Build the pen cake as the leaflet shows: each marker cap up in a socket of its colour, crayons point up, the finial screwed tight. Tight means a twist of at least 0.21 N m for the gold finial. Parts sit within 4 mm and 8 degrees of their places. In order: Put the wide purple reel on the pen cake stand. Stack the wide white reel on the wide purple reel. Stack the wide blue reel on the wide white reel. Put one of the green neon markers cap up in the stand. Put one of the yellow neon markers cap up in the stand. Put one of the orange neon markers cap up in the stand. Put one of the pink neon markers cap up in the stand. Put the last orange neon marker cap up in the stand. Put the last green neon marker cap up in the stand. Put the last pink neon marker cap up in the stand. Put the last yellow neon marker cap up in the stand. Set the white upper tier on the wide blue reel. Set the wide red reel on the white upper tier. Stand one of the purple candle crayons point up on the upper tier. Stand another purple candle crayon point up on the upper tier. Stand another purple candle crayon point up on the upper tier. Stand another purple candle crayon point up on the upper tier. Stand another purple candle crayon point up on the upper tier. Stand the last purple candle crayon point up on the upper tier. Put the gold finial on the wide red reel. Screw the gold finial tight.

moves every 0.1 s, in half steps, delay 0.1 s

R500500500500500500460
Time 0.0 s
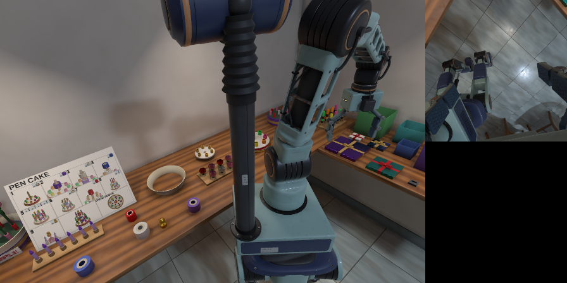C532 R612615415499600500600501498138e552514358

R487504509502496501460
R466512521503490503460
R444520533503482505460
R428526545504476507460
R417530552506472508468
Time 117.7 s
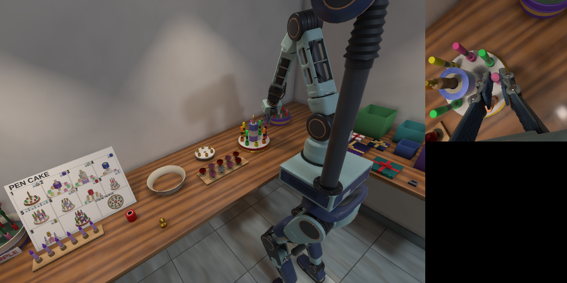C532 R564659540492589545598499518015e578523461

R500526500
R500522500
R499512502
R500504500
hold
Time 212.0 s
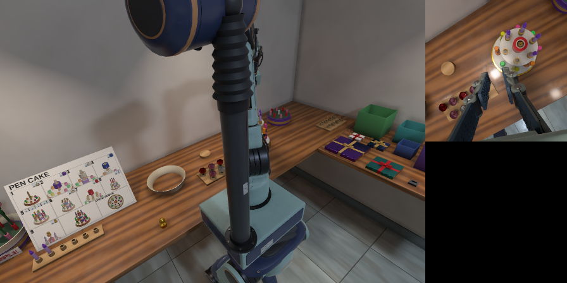C532 R524614513489595531594500535026e513517409

R398522429499482504500
R398524429499480502500
R396524429499480502500
R398524429499482502500
R400524430499482504500
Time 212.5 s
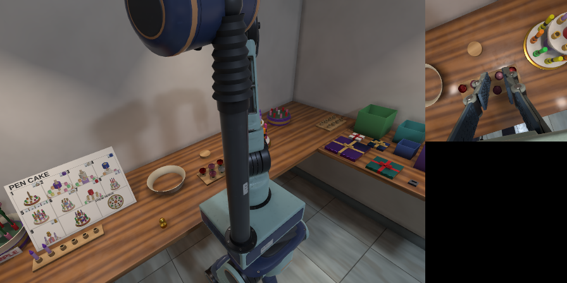C532 R499619495482594529587501549026e513514396

R398524429499480504500
R400522430499482502500
R398522429501482502500
R400522432501482504500
R400522430499480504500
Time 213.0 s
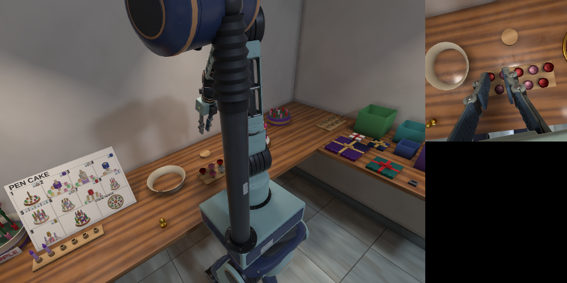C532 R469627473476593527576502565026e513512386

R398524429499480502500
R398524429501482502500
R398522429501482504500
R398522429501480504500
R398522429501480504500
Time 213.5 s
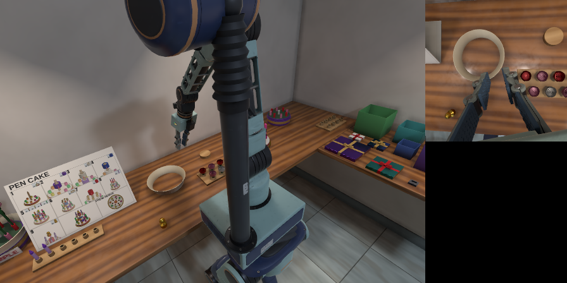C532 R441633453470593523564502577026e508513388

R398522429499482504500
R398522429499482502500
R398522429501482502500
R395524426501480504500
R396522429501480504500
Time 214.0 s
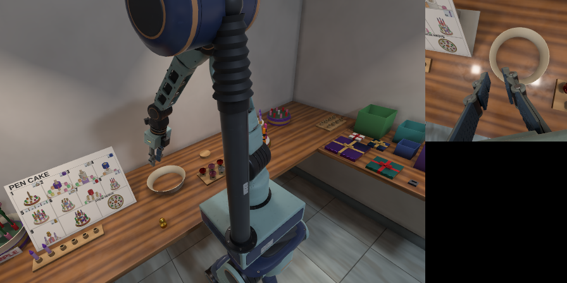C532 R413640433465592518549502587026e494516393

R396522429501482504500
R398522429501482504500
R399524427501480502500
R396524429501480502500
R400522432501482504500
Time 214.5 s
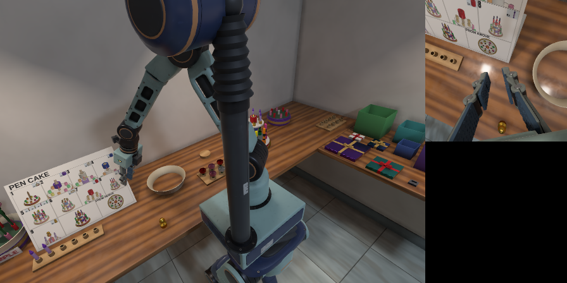C532 R385646413461591512533501594026e474523392

R398522429501482504500
R400522432501482502500
R398522429501482502500
R398522429501482504500
R400522432501482504500
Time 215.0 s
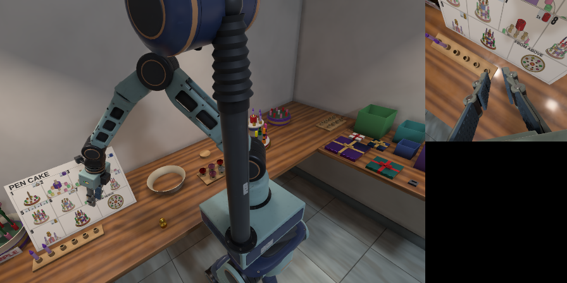C532 R358653393458591506516501599026e455536388

R398522431501480504500
R396524431501480504500
R398524429501482504500
R401524432501482502500
R410524439501484502500
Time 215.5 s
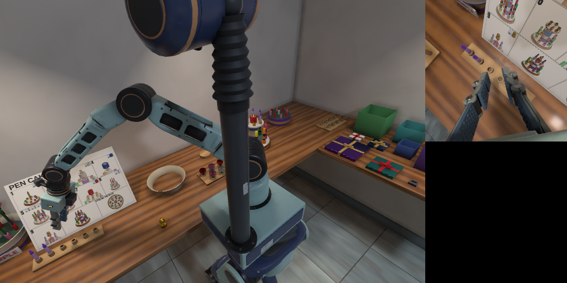C532 R330659373456590499499501600026e437558384

R434530457501488504500
R461532476501494504500
R481520492
hold
hold
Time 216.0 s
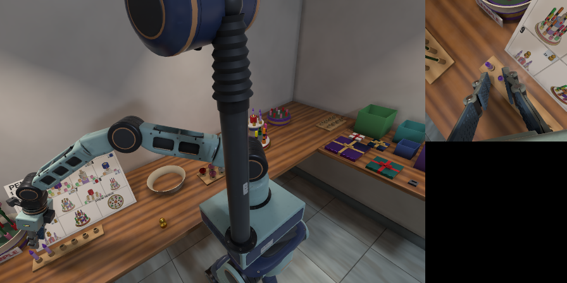C532 R318666364455589496491500600026e430572380

hold
hold
hold
R499514504499498502500
R498528506
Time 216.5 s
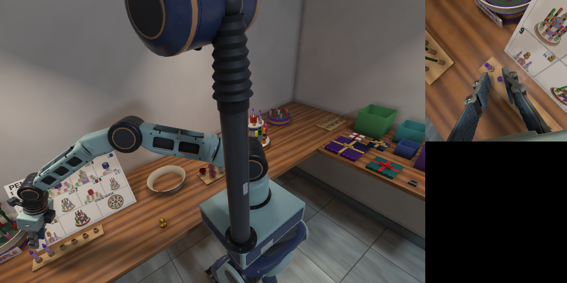C532 R318667365454589496491500600026e430572381

R501540504
R500540500
R501536498
R500524500
R502514501
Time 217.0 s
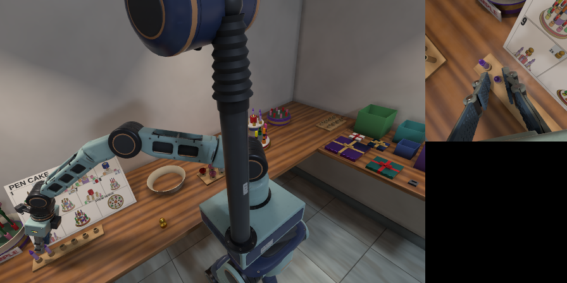C532 R318676366454589496491500600026e429577381

R500504500
hold
R500500500500500500474
hold
hold
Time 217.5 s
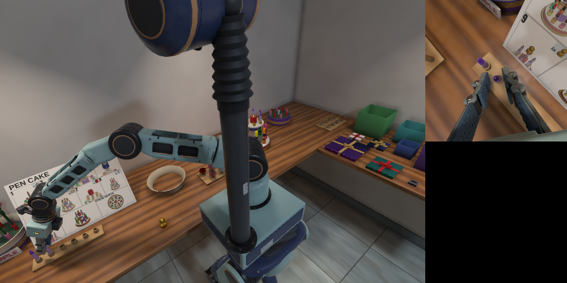C532 R318677366454589496491500600017e429577381

hold
hold
hold
hold
hold
R500476500
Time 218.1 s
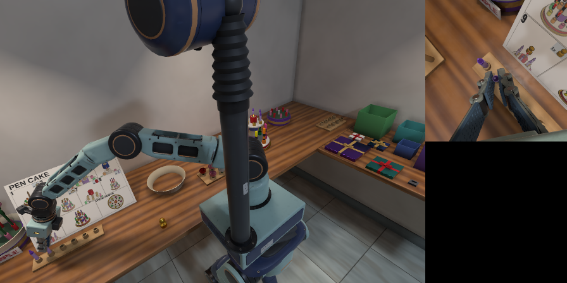C532 R318677366454589496491500600010e429577381

R505452504
R529444521500506500500
R554452542500512500500
R574464558501516498500
R586476568499518498500
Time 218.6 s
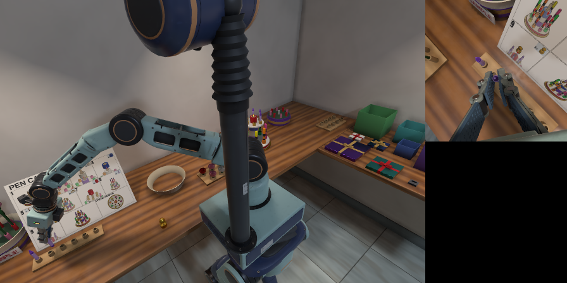C532 R326665372453588499497500600010e436558383

R589484571499518498500
R592486570501518498500
R592486570501520498500
R591486572501522498500
R589486571501520496500
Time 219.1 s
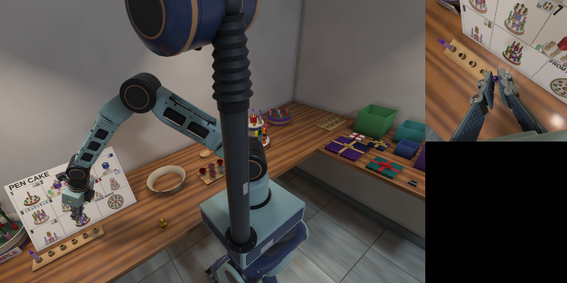C532 R350660391453588507515500599010e451539386

R591484572499520498500
R589484571499520498500
R590486569501520498500
R590486569501520498500
R590486569501520498500
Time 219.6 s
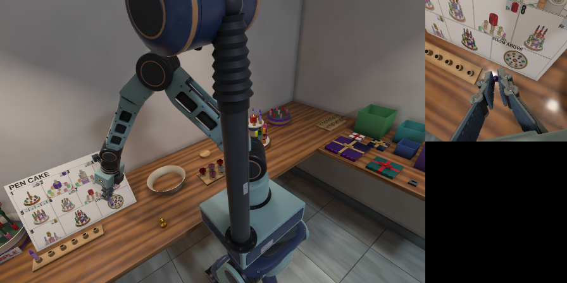C532 R375656411456588515533500594010e465528388

R589486571501520498500
R589486571501520498500
R588484569501520498500
R590484569501520498500
R591484572501520498500
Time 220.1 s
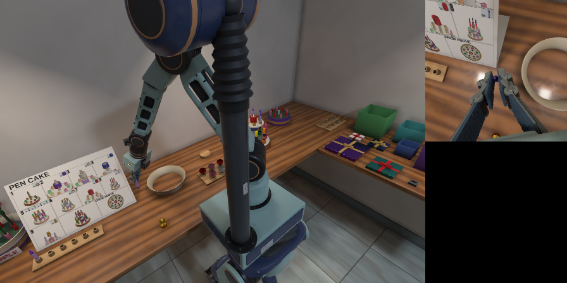C532 R400652430460589523550500587010e479520391

R591484572500520500500
R591484572500520500500
R591484572501520498500
R589486571501520498500
R587486571501520498500
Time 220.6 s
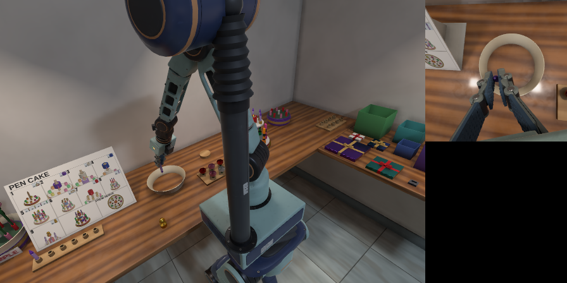C532 R424647449465589530565500576010e494516395

R591484572501520498500
R592484570501518498500
R593484572500520500500
R595484573500520500500
R593484572501520498500
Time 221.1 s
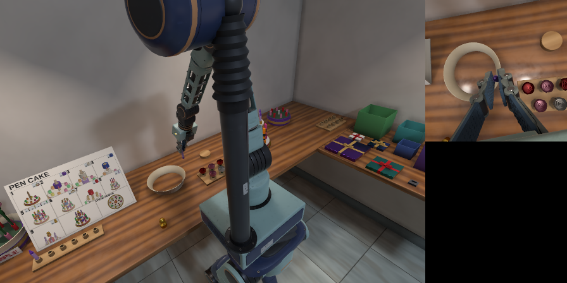C532 R449643469471589536578501562010e506515398

R593484572501520498500
R594484570501520498500
R594484568501520498500
R592484568501520498500
R594484570500522500500
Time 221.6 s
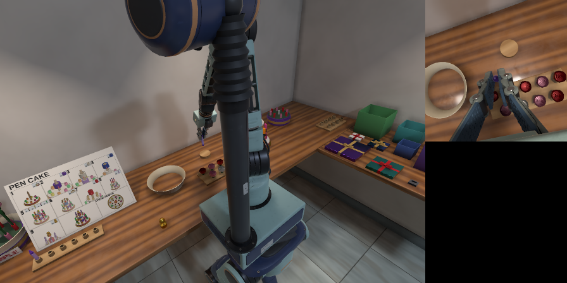C532 R474639488478589540588500547010e512515402

R594484570500522500500
R590486569502520499500
R592484570502520499500
R592484570501520498500
R590484567501520498500
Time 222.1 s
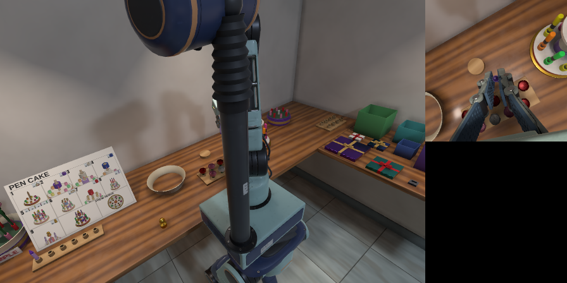C532 R499634508486589543596501529010e517517410

R590484567501520498500
R592484570502520501500
R590486569502520501500
R588486567502520499500
R581492562501518498500
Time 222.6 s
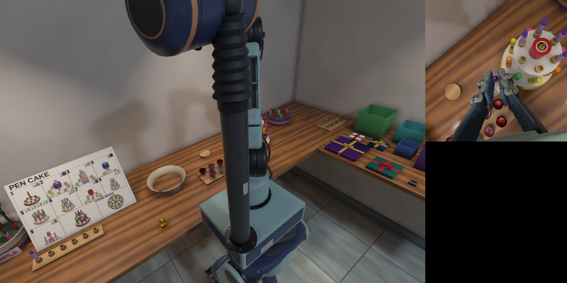C532 R524630527494589545599501511010e521523421

R554510542501512498500
R525526520
R508520507502502499500
hold
hold
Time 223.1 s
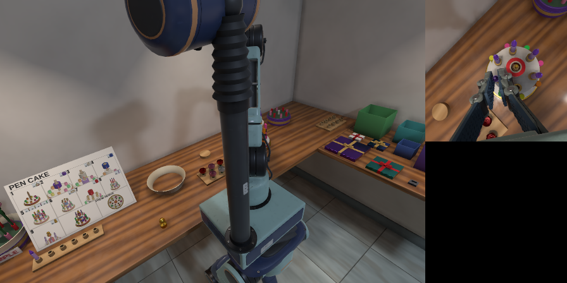C532 R534633535498589546600500504010e523526428

hold
R500508500
R501516498
R501520498
R500520500
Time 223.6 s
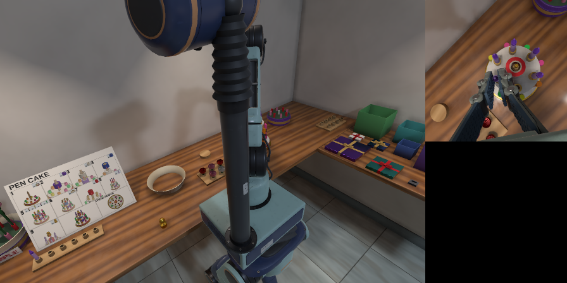C532 R534636535498589546600500504010e523527429

R498524499
R498526499
R500516500
hold
hold
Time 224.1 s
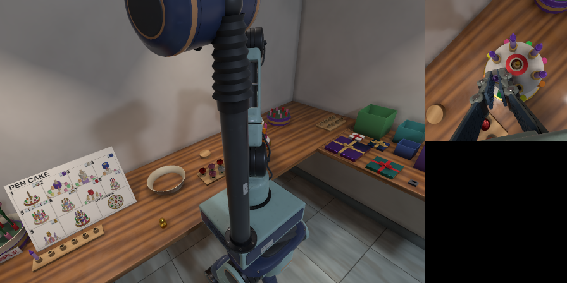C532 R534640535498589546600500504010e524528431

hold
hold
hold
hold
hold
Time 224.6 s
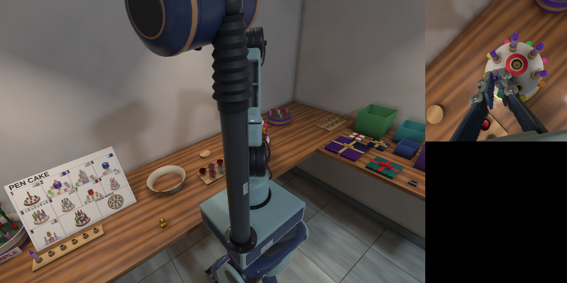C532 R534640535498589546600500504010e524528431

hold
hold
hold
hold
hold
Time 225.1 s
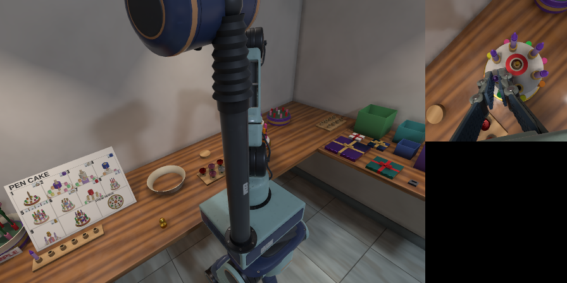C532 R534640535498589546600500504010e524528431

R500502500498500501514
R500502500498500501513
R499500502500500500500
hold
hold
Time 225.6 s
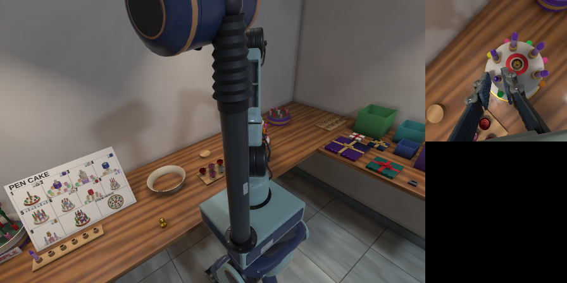C532 R534640535498589545600500504023e524529431

hold
R500474500
R498444499
R486414490500498500500
R472404477500494500503
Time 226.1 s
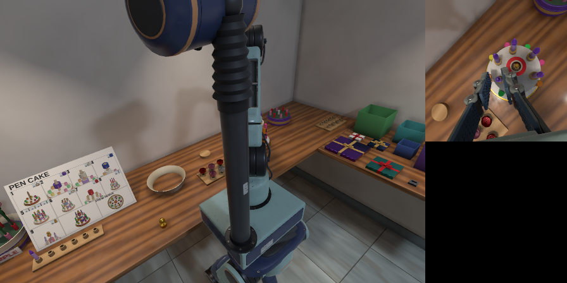C532 R532629534498589545600500505023e522525425

R444424456500488500500
R415458436500482500500
R399488425500480500500
R400506423500480500500
R398516423498478501500
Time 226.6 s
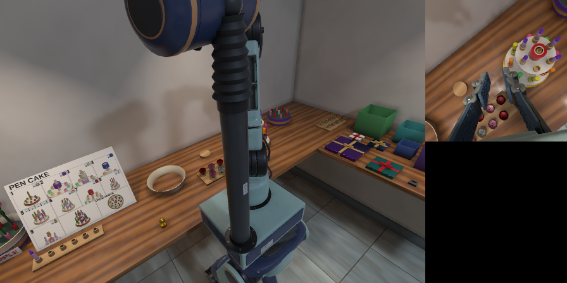C532 R511619517491589545598500520026e517516407

R398520423498478501500
R399522425499478502500
R398524423499478502500
R400522423499480502500
R398522423499480502500
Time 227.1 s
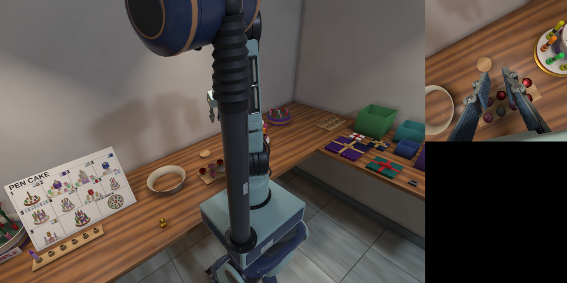C532 R483625495482589543592500539026e513513394

R400522423498478499500
R401520426498478499500
R399520425499480502500
R398522423499478502500
R398522423499478502500
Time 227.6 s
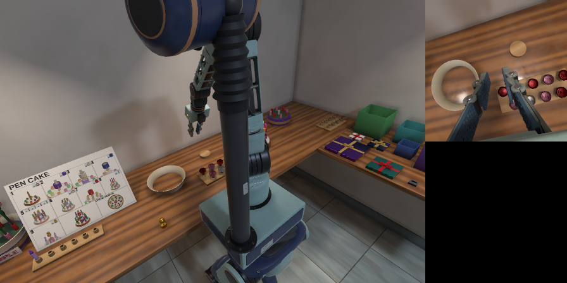C532 R455630474474589538582500557026e510513389

R399522425499480502500
R399520425499478502500
R396522422499478502500
R398522423499480502500
R395522420498478501500
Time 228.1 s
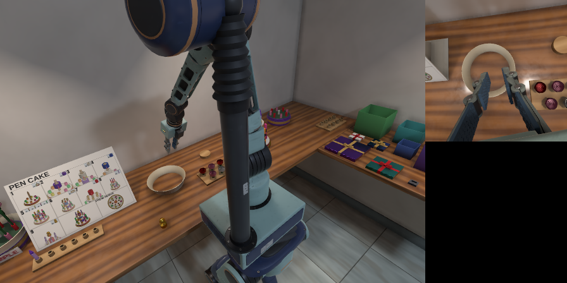C532 R428636453467588533570500571026e504514392

R398522423498478501500
R402522424499480502500
R401524422499480502500
R401522422499478502500
R400520423499478502500
